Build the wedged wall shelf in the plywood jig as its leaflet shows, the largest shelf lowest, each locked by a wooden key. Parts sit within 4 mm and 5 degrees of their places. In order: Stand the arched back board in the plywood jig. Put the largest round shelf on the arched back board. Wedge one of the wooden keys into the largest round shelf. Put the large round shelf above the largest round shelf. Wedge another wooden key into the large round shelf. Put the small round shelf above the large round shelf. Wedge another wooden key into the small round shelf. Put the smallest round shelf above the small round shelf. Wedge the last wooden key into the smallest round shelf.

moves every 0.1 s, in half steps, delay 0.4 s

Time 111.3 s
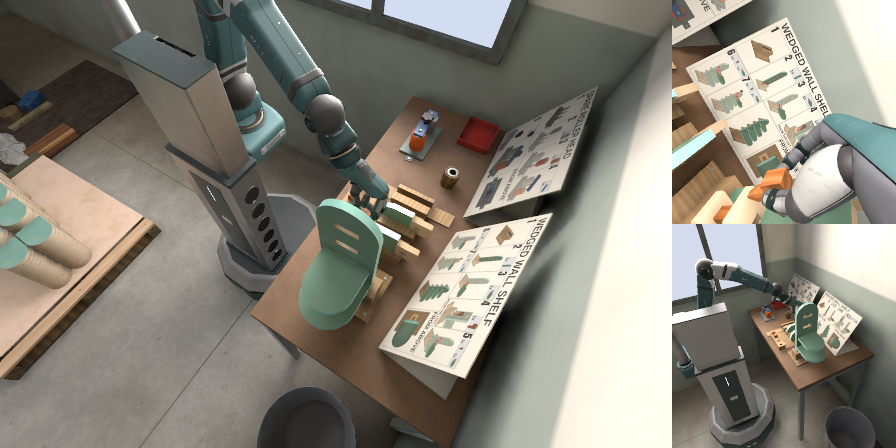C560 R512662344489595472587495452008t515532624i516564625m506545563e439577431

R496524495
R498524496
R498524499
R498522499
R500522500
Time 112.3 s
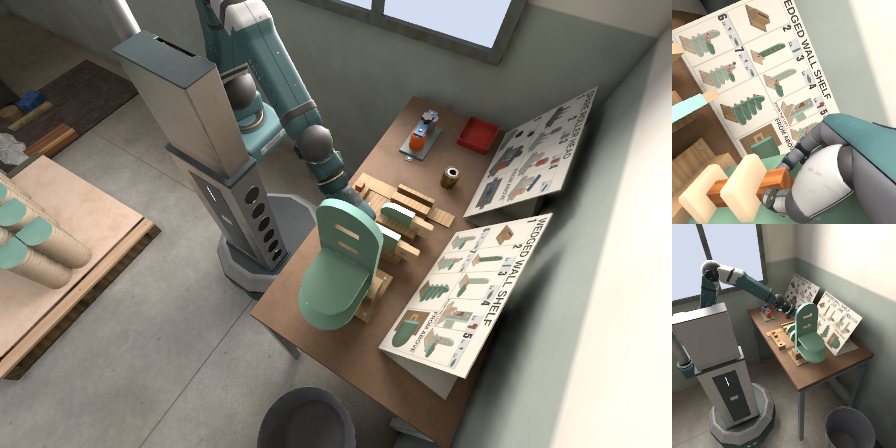C560 R507674335490593466585491448008t515532624i516564625m506545563e442579425

hold
Rt502506499i501494499
Rt500499500i500499500
Rt500498500i500502500
Rt500496500i500504500
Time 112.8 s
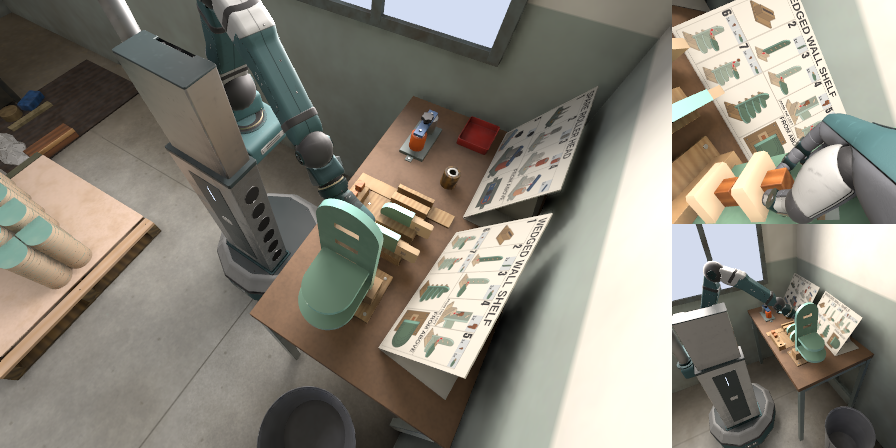C560 R506677335490593466585491448007t515532624i516564625m506545563e442580424

Rt501492500i500506500m500499503
Rt501491500i500506500m500499506
Rt502490500i500502500
Rm500500506
Rt502494501m500500505
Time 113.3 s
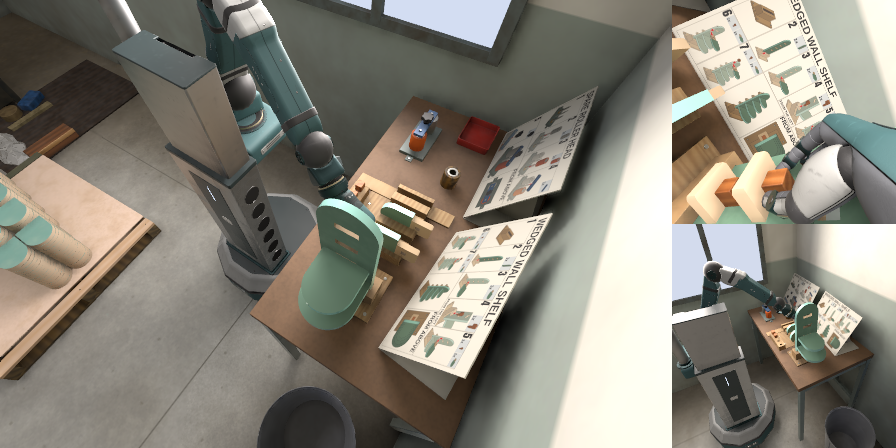C560 R507677335489593466585491448011t514530624i516566625m506545563e442580424

Rt501498501i499500500m500499505
R501494503t500502500
R502488504t500504500
R503472509
R506452516500498500500
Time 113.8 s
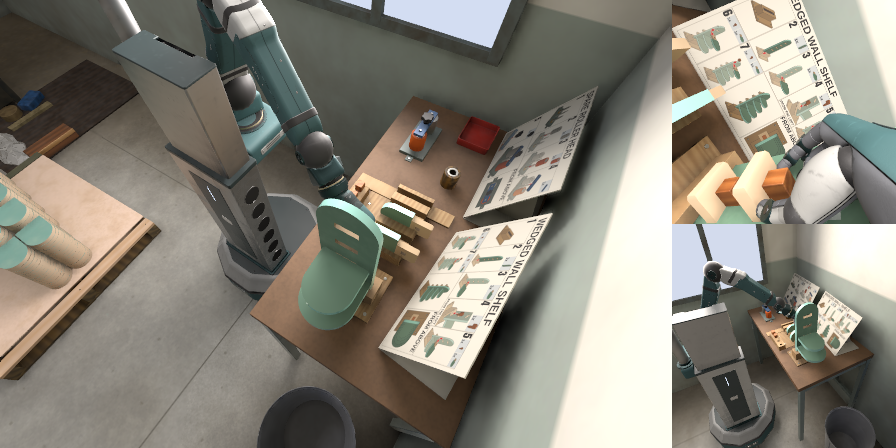C560 R506677335489593466585491448023t516519624i516570625m506544572e442580423

R496450536502494504500
R472468561504490512500t499500500
R451490578505486518500
R439504587507486519500
R435514589510486521500
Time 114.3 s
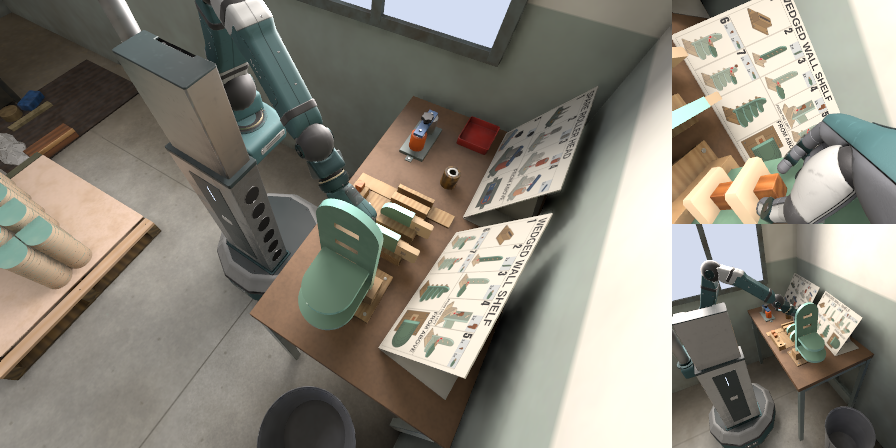C560 R507670338490594466586491449019t516523624i515571625m507543574e439577429

R434518591510484521500
R435516589510484521500
R437516586510484521500
R448514569508486517500
R464510548507490512500
